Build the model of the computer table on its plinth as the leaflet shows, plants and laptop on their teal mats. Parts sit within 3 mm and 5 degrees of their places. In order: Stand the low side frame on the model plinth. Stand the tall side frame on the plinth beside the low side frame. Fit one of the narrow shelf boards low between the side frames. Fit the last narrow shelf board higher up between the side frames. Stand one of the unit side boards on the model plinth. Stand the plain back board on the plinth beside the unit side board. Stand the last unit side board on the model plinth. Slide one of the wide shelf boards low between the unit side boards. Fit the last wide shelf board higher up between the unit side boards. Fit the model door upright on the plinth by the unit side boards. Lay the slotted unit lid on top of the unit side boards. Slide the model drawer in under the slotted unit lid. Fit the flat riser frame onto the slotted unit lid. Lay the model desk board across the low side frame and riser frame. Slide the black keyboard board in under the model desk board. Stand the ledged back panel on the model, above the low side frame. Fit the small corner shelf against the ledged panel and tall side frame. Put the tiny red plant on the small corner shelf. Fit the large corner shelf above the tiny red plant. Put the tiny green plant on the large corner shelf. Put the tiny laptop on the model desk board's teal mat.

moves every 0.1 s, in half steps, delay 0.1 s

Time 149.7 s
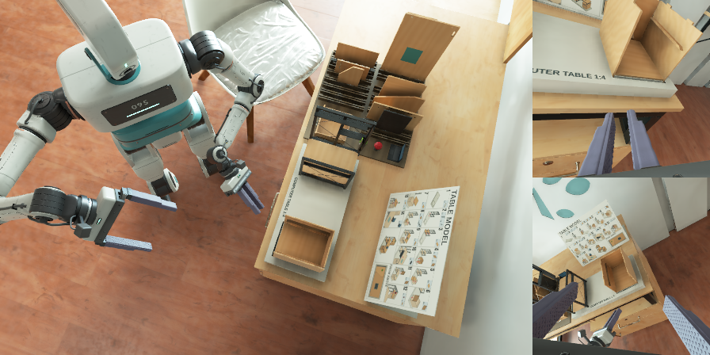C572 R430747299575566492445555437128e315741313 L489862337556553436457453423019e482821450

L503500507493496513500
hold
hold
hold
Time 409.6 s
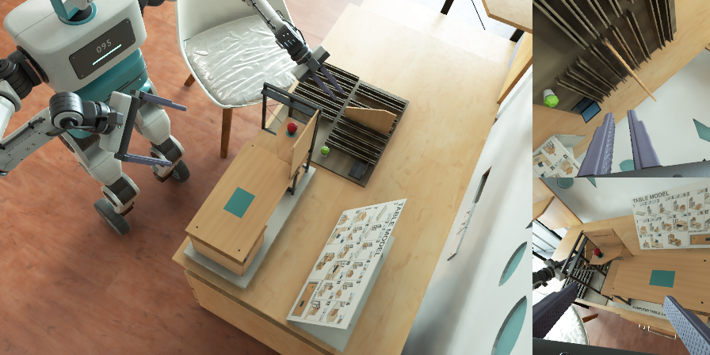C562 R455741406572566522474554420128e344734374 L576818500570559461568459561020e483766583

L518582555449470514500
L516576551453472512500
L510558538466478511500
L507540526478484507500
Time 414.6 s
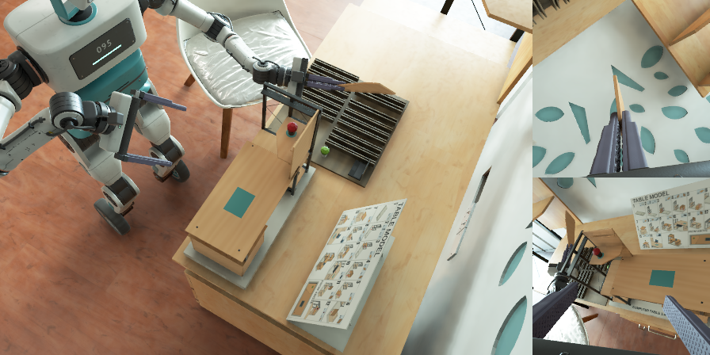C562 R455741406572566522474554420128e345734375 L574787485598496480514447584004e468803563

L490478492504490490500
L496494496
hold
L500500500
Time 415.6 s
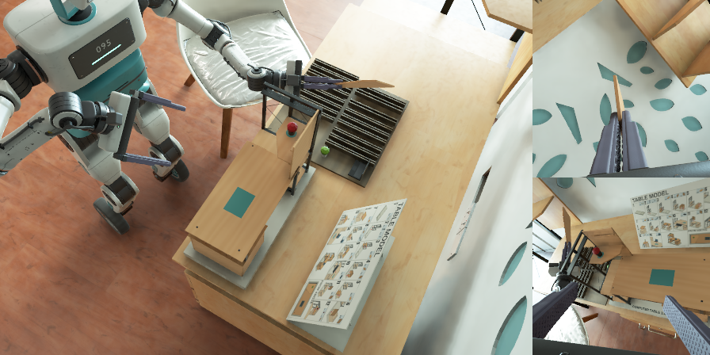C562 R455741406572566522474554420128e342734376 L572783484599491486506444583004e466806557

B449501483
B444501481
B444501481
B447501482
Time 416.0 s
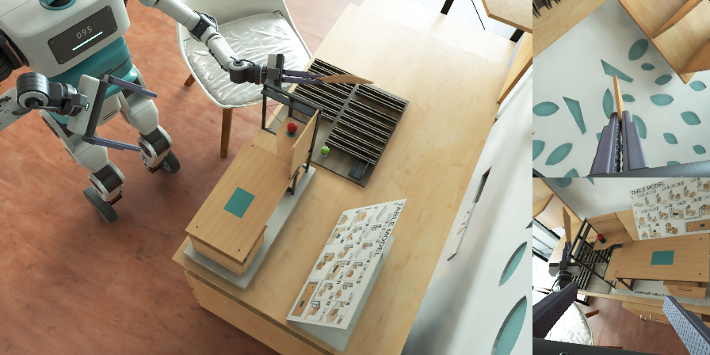C562 R433741418573566518470554422128e321734392 L554783489598490481510444582004e454806567

B455500485
B466500488
B480500493
hold
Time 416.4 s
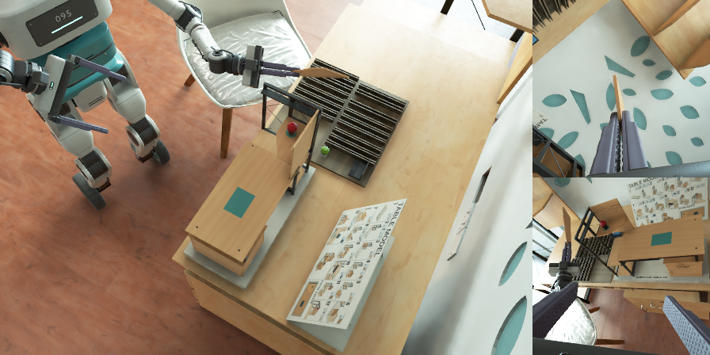C562 R413741430574566514466554423128e300734409 L538783495597490476514444582004e442806577

hold
hold
L500498500
hold
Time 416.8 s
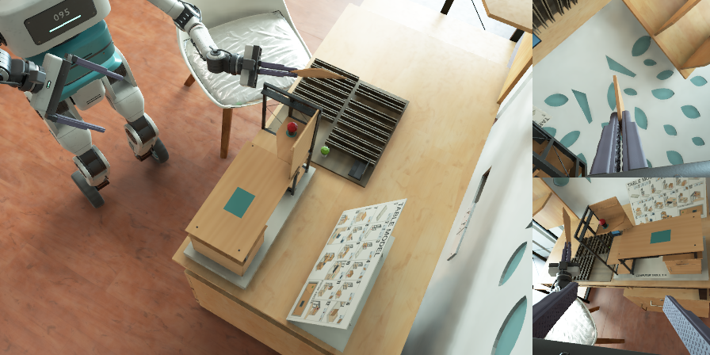C562 R413741430573566514465554423128e299734410 L537783495597490476515444582004e441806578

hold
hold
L488486490506498498500
L477470479516498497500
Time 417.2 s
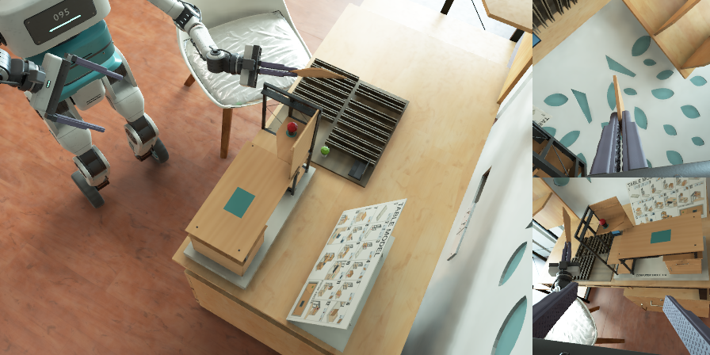C562 R413741430573566514465554423128e299734410 L537783495597490476515444582004e441806578

L461452464526496495500
L450438452534496493500
L440426443538494492500
L436424441542494490500
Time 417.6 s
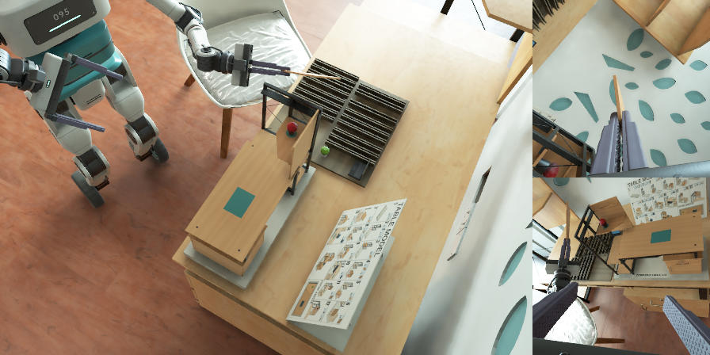C562 R412741430573566514465554423128e299734411 L529773487597492477511429570004e444804571

L439432439544492492500e519474421
L441446435544490494500e514470411
L443476430546488496500
L445504426546484500500
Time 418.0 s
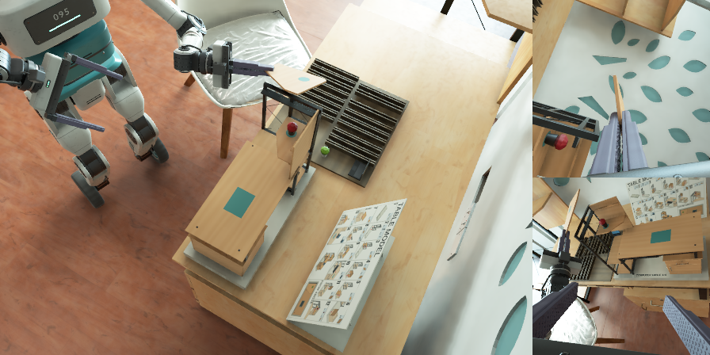C562 R412741430573566514465554423128e299734411 L515759474598494481503410543004e448799552

L449526426544480502500
L455536430542480502500
L466532447532486501500
L477522465520492503500
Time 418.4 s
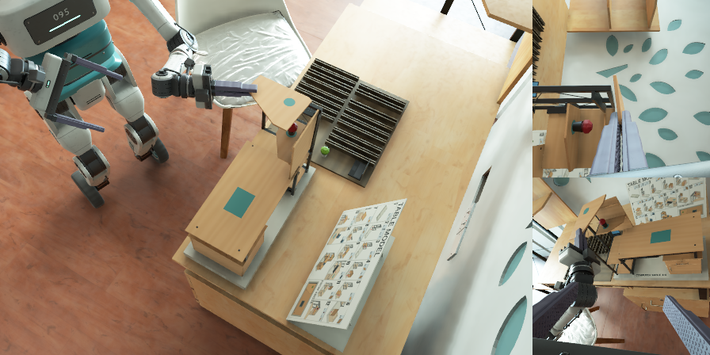C562 R412741430573566514465554423128e299734411 L504763457600499495500400509004e441794530

L489512484510496502500
hold
hold
hold
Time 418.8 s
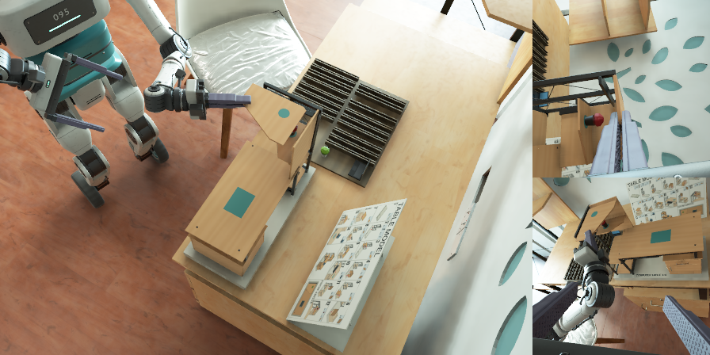C562 R412741430573566514465554423128e299734411 L501766453600501499501400500004e438792523

hold
hold
L502500500
hold
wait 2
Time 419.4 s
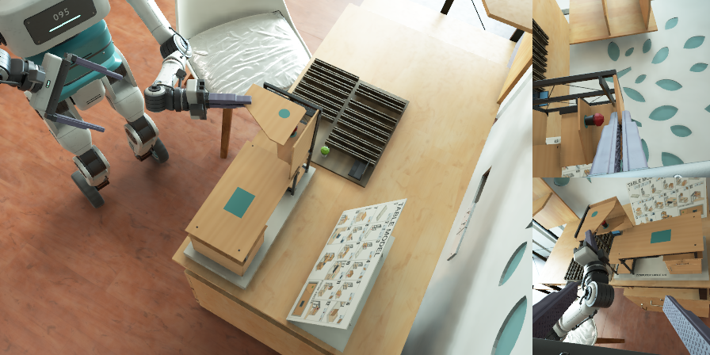C562 R412741430573566514465554423128e299734411 L501766453600501499501400500004e438792524

L506504498
L514508499
L522512499500498498500
L526516499
L522516499500500500500
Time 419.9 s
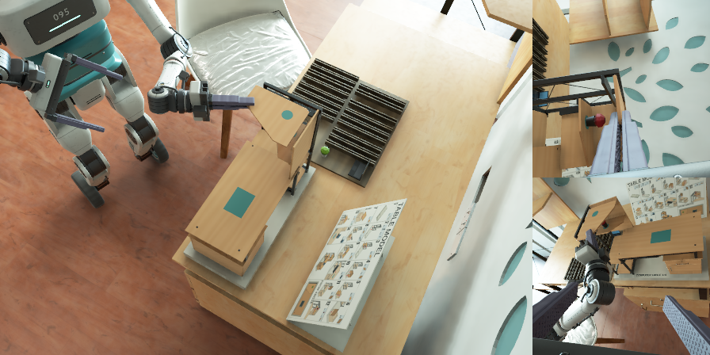C562 R412741430573566514465554423128e299734410 L504768452600500500500400500004e438792524

L518514501
L510510500
L504506500
hold
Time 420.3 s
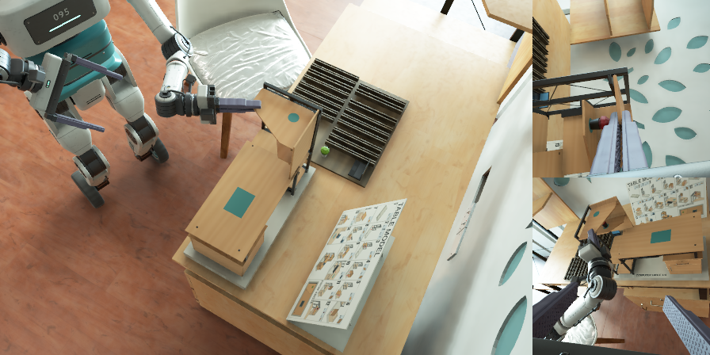C562 R412741430573566514465554423128e299734411 L508771452600501500501400500004e439792525

L500500500
L500500500
hold
L500500500500500500510
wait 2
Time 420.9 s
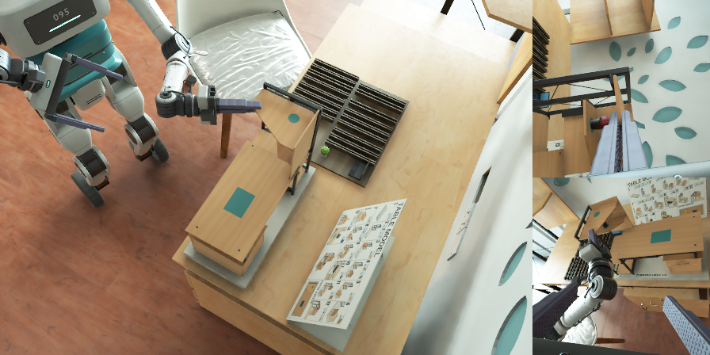C562 R412741430573566514465554423128e299734411 L508771452600501500501400500004e439792525

hold
L498500500
L486500499
L470500499
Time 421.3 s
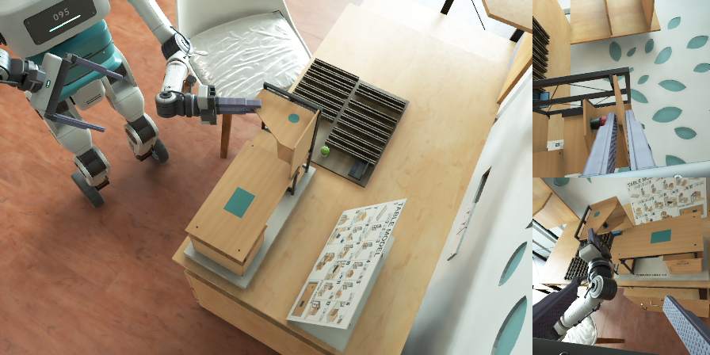C562 R412741430573566514465554423128e299734411 L508771452600501500501400500014e439792525

L448500500
L434502503500500500531
L440510509506504500500
L457520520514508499500e505522532
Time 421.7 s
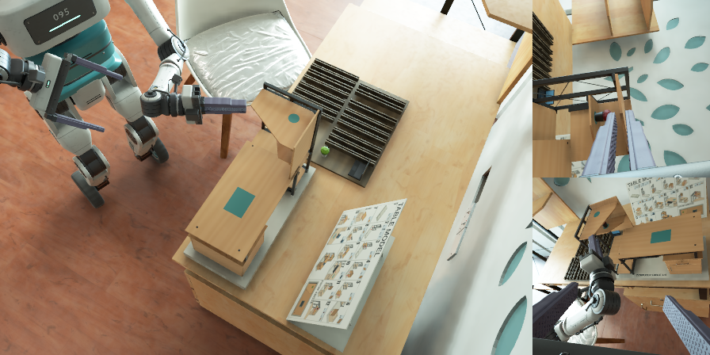C562 R412741430573566514465554423128e299734411 L495772453600501499501400499015e435794524

L490538538524512497500
L520554553534518497500
L539564564540522496500
L545568568544524496500
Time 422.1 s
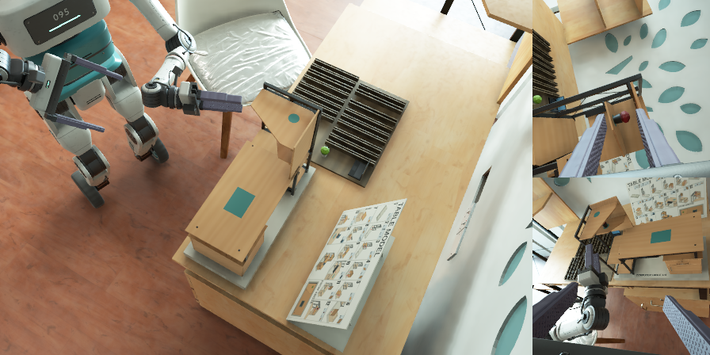C562 R412741430574566514466554423128e299734411 L494779460599500489499402482045e440801538

L547570568544526496500
L549570568544526496500
L549572568544524496500
L549572568544524498500
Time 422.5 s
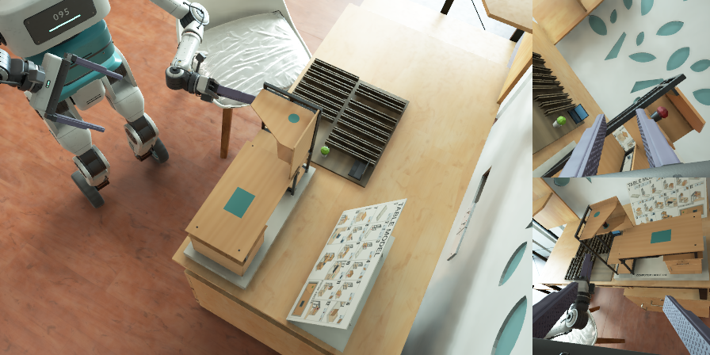C562 R412741430574566514466554423128e299734411 L506797477595505468487416448045e449799570

L551572566544526498500e529424607
L553570566546526496500
L557570568546524496500
L557572566546524498500
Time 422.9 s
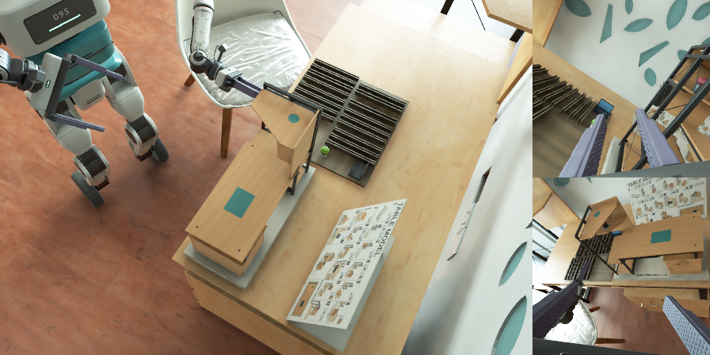C562 R412741430574566514466554423128e299734411 L517813492587516454472439426045e455784594

L557572566546526498500
L557570566544526498500
L553566564542524498500
L548562558540522498500
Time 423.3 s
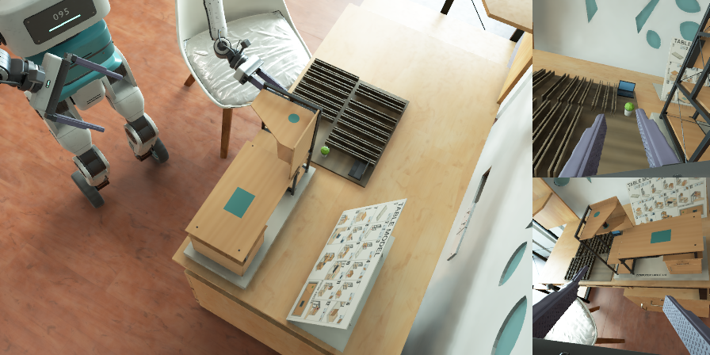C562 R412741430574566514465554423128e299734411 L530829507578531446455468417045e456771605

L536548544530518499500
L525532529520512499500
L511514514510506498500
L502504504504500500500
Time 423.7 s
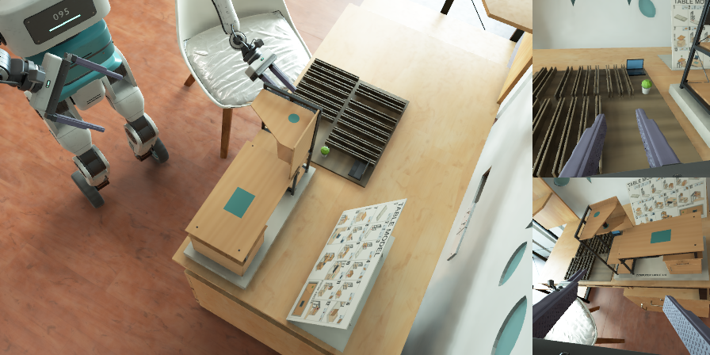C562 R412741430573566514465554423128e299734411 L537838516572541444445486418045e457767607

hold
L500500500
B502500500
B510500495
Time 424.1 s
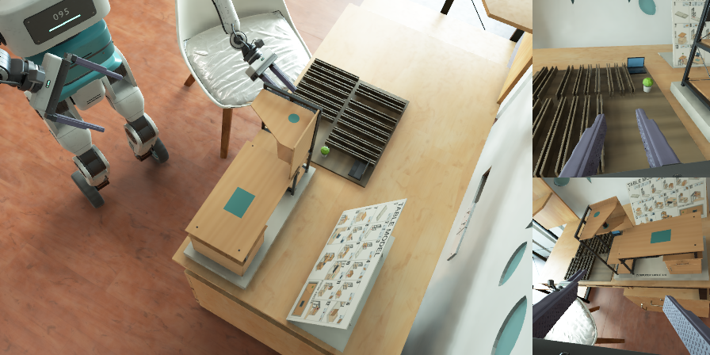C562 R412741430574566514465554423128e299734410 L537838516572542445445486418045e457767607

B524500488
B539499481
B548499476
L500502496 B550499475
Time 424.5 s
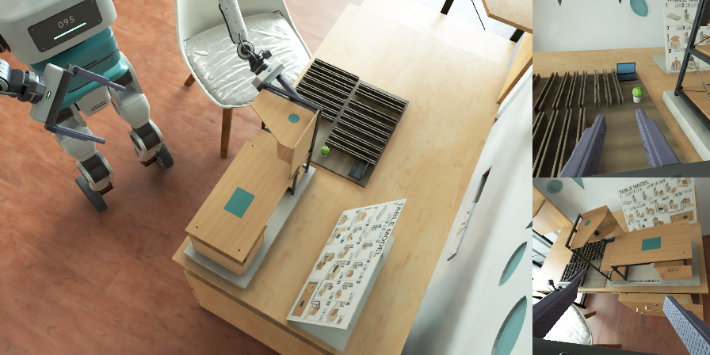C562 R416741418574566510462554425128e301734405 L544838498570542442442486420045e465767595

R498500500 B545499477
B534499483
R498498502 L500498502 B517500491
hold
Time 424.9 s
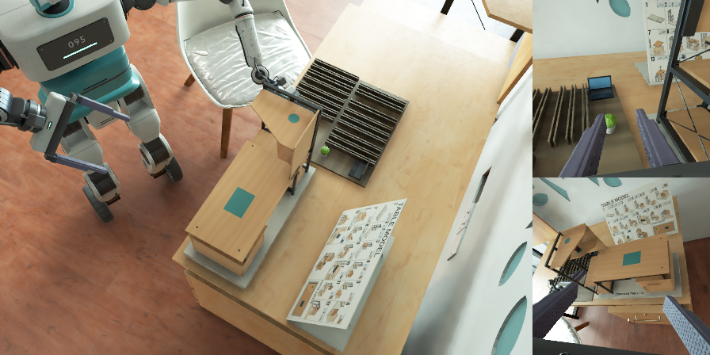C562 R420741398574566506458554428128e304734392 L553839471566542438437486424045e482767571

hold
hold
hold
hold
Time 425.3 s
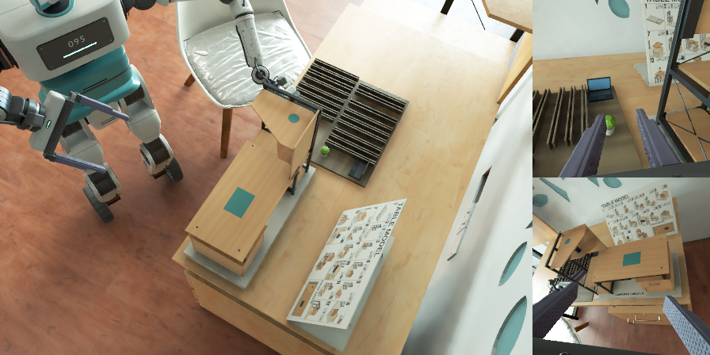C562 R419741400575566506458554428128e304734392 L553838472566542438437486424045e482767570

hold
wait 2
L506510502504502498500
L514522507510506498500
L522536511514510499500
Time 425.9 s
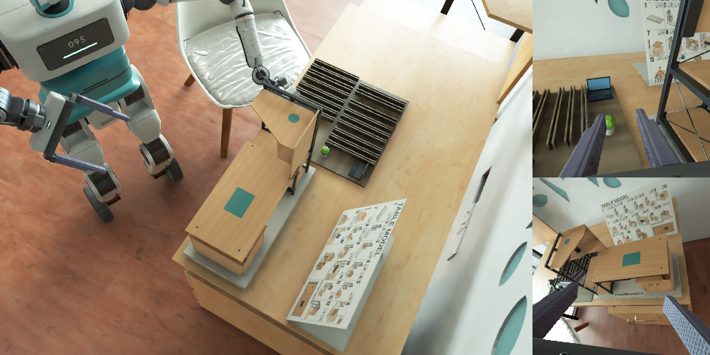C562 R420741399575566506458554428128e304734392 L554839472566543438436488424045e483767570

L527544513518510497500
L524538511516510497500
L516526507512508497500
L508514506
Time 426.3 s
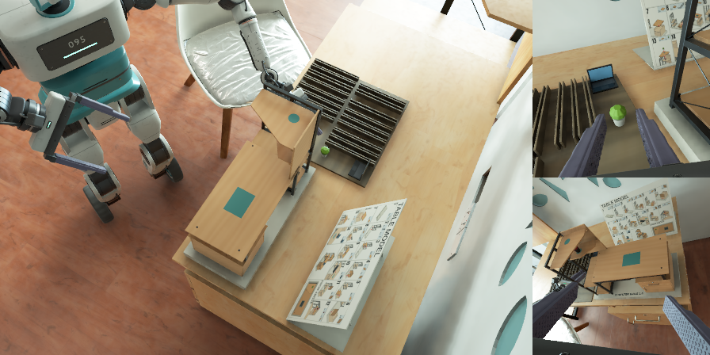C562 R420741399575566506458554428128e304734392 L559847474562549438430497428045e483770567

L502506502502500500500
hold
hold
hold
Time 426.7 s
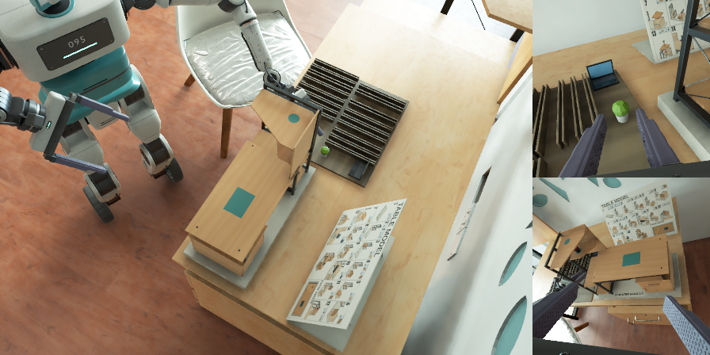C562 R420741399575566506458554428128e304734392 L560849475561550439429500429045e483771566

hold
L500498502
hold
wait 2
L508508490
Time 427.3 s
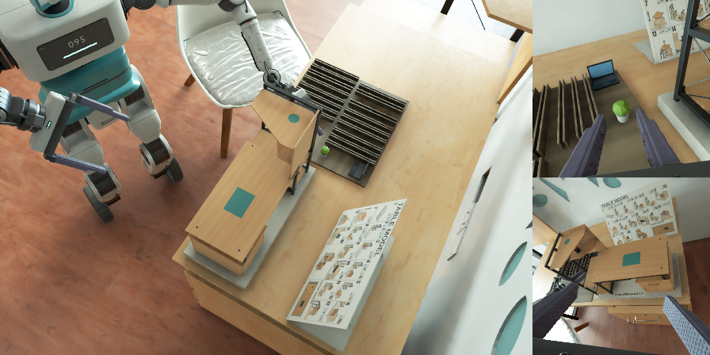C562 R420741399575566506458554428128e304734392 L560849475561550439429500429045e483771566

L517516481
L527524471
L533528467
L531524469500498500500
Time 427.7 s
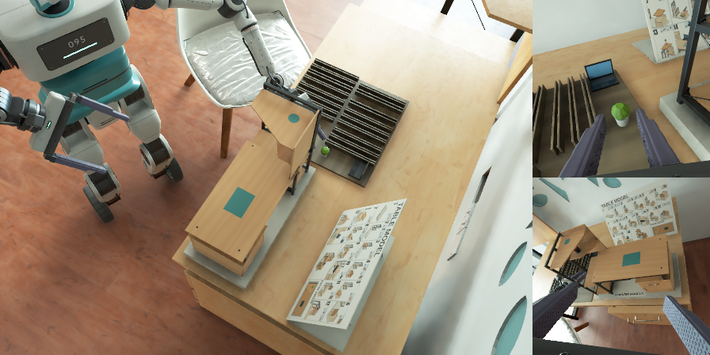C562 R420741399575566506458554428128e304734392 L563852471561550439429500429045e483776561

L525520477
L517512485
L508508492
hold
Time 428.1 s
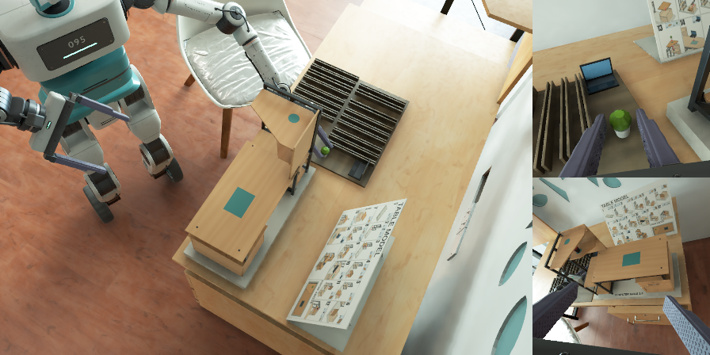C562 R420741399575566506457554428128e304734392 L569857466561550439430500429045e482782551

L500502498
L500500500500500500497
L500500500
hold
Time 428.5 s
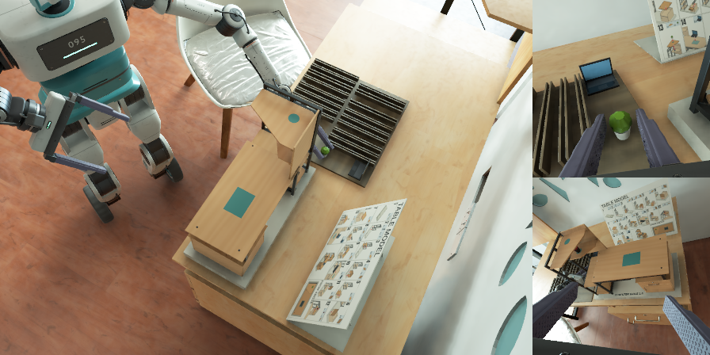C562 R420741399575566506458554428128e304734392 L569857465562550439430500429045e482783550

hold
L500500500500500500497
hold
L500500500500500500497
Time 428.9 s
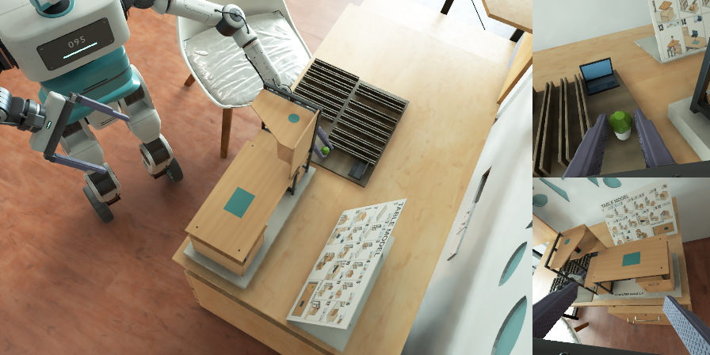C562 R420741399575566506458554428128e304734392 L569857465562550439430500429039e482783550

hold
L500500500500500500497
hold
L500500500500500500497
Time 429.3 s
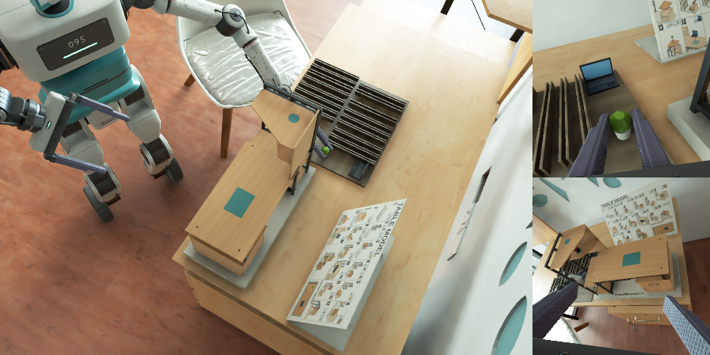C562 R420741399575566506458554428128e304734392 L569857465562550439430500429033e482783550

hold
hold
hold
L500484498
L500466498
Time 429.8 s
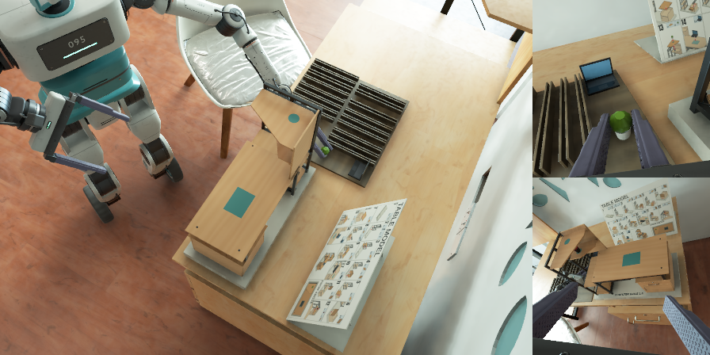C562 R420741399575566506458554428128e304734392 L569857465562550439430500429031e482783550

L500444500
L496428504500502500500
L485414513498502500500
L471408519498502500500
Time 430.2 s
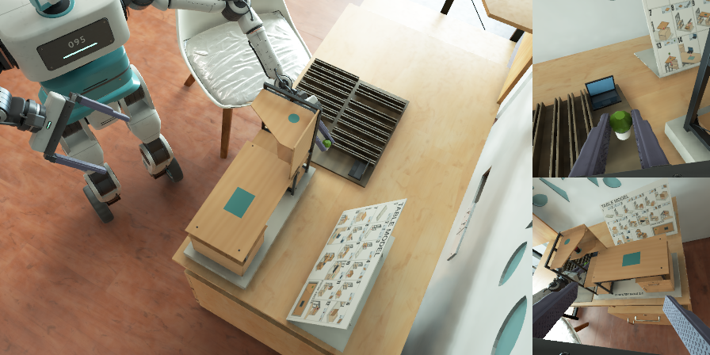C562 R420741399575566506458554428128e304734392 L569843466562550439430500429031e487770554

L457404528498504498500
L446398536496504498500
L440396540494504498500
L438394537494506498500
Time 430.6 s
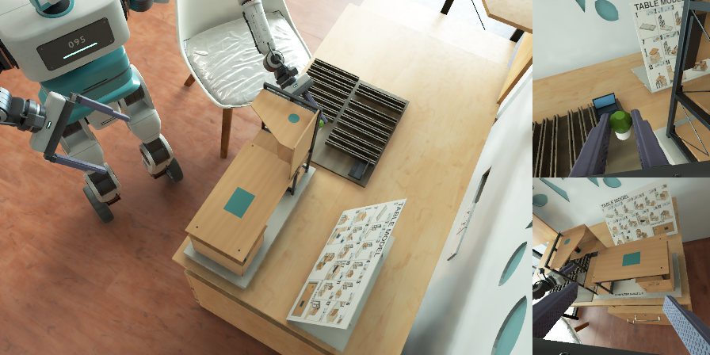C562 R420741399575566506458554428128e304734392 L558821473561547437429499430031e486753570

L443392530494506498500
L451388520496504498500
L466386503498504498500
L479384483
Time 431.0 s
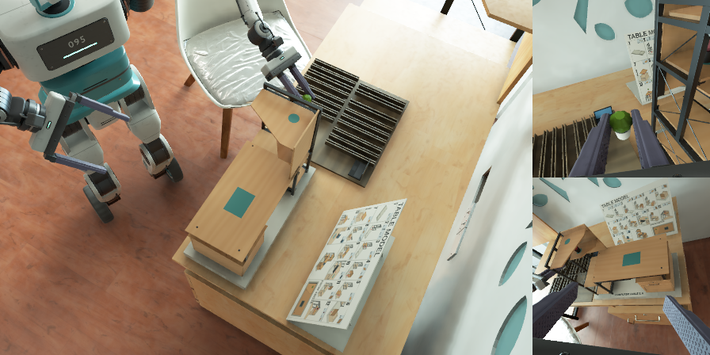C562 R420741399575566506458554428128e304734392 L546797479560545434427498432031e476743586

L491382466498500500500
L498382456498500502500
L496390450500500504500
L492400444502498504500
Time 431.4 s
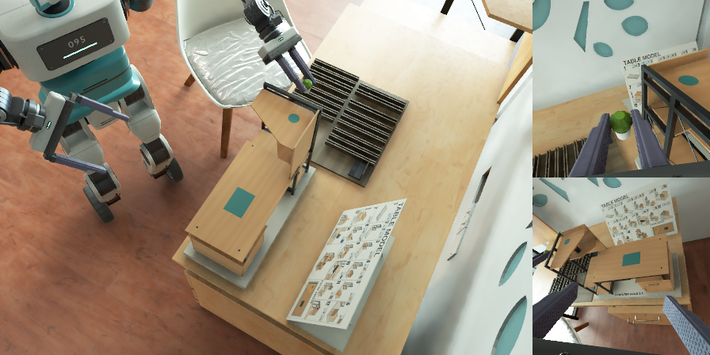C562 R420741399575566506458554428128e304734392 L545771472560545433427497432031e475740587

L483426429502498502500
L473456417504496500500
L464484406506494500500e550528396
L462500406506494500500e538524396
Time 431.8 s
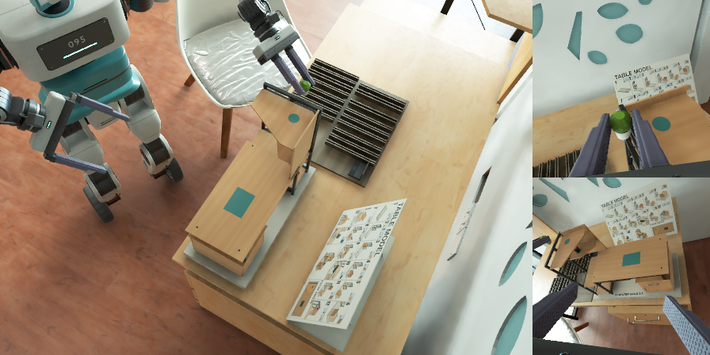C562 R420741399575566506457554427128e304734392 L539758455560548436428497431031e485747572

L469504425504496498500
L478508451
L489502478
L496502494500500500500
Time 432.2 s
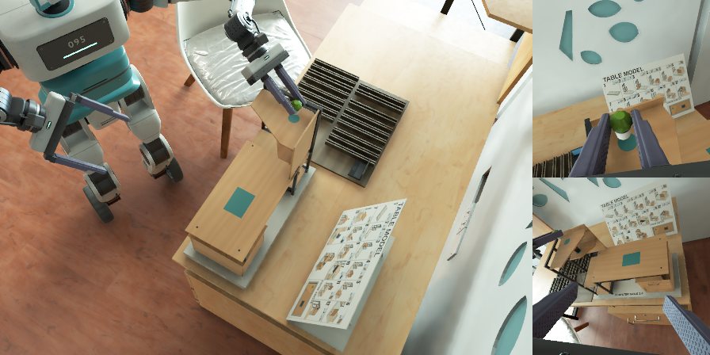C562 R420741399575566506457554428128e304734392 L533759440562550439430500429031e491751553

hold
hold
L500506500
L500512500
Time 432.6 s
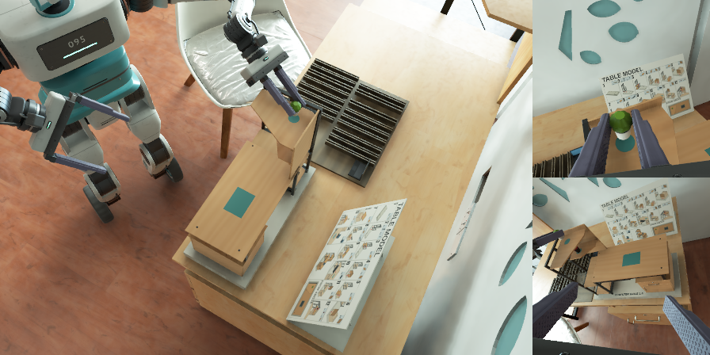C562 R420741399575566506458554428128e304734392 L533759440562550439430500429031e491751552

L500518502
L500520502500502500500
L500520500
L500516500
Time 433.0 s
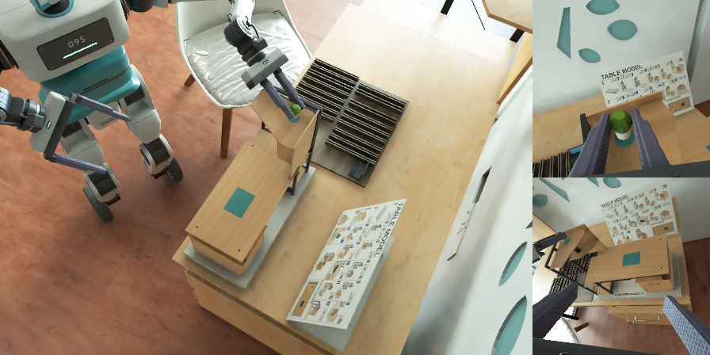C562 R420741399575566506458554428128e304734392 L533762440561550439430500429031e491752553

L500510500
hold
L498502500
hold
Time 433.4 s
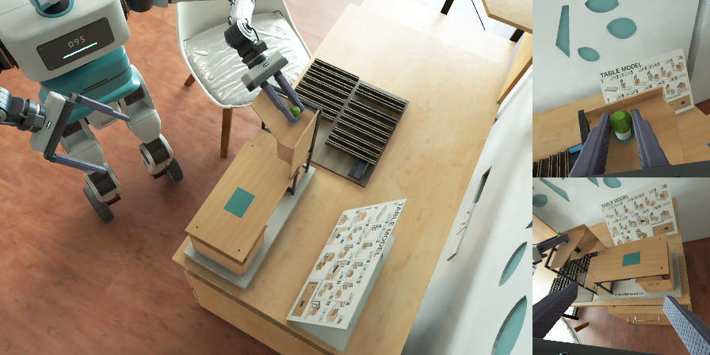C562 R420741399575566506458554428128e304734392 L533765440561550439429500429031e491753554

L500500500
hold
L500500500500500500511
hold
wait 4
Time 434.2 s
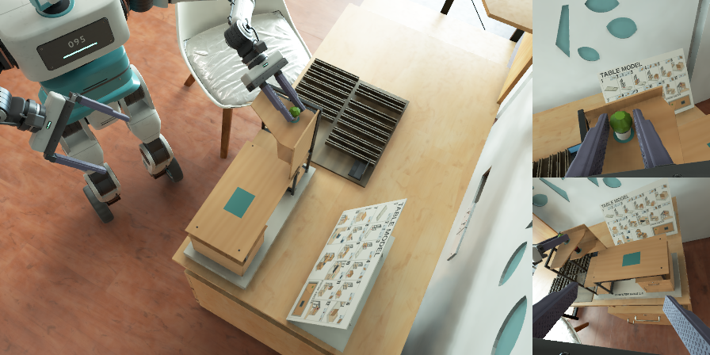C562 R420741399575566506458554428128e304734392 L533765440561550439429500429042e491753554

L498498502
L492492508
L483486517
L471476531
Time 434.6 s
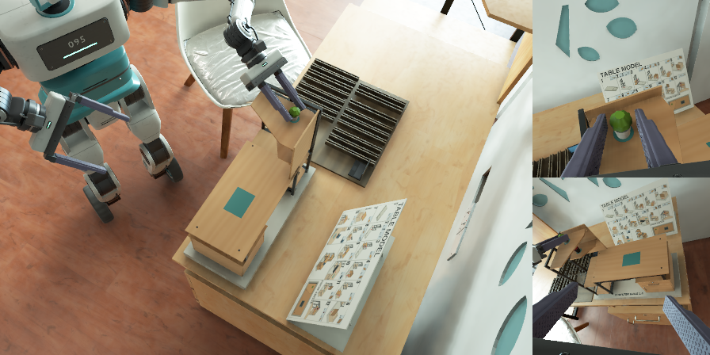C562 R420741399575566506458554428128e304734392 L533765441561550439429500429042e491752554

L464470545500498502540
L478474555498496506540
L501486562496492510540
L533506569493488516540
